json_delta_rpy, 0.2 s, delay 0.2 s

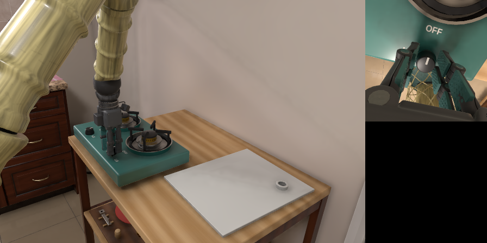R 606 33 100, -1 -1 -100, -30 -95 1, 33. Camera 19 -689 602, 74 53 -40, 60 -80 3

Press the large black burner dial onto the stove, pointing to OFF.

{"arm": {"position": {"x": -0.8, "y": 0.2, "z": -3.8}, "grip": 0.16}}
